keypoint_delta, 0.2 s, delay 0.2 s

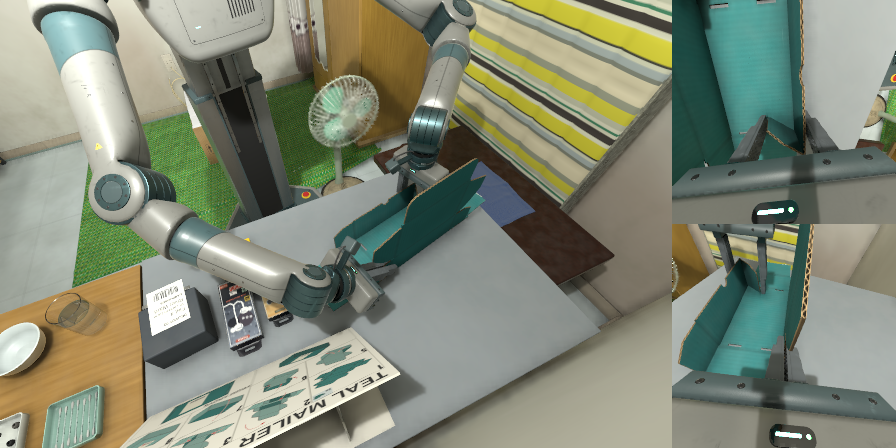R 87 620 335, 62 62 48, 59 3 -81, 2. L 169 641 531, 0 100 0, -64 0 77, 61. Base. Camera 661, -5 80 60, 100 6 0

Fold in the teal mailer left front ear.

R500502500503499497498499504 L511490488485499517514499482 B500500500
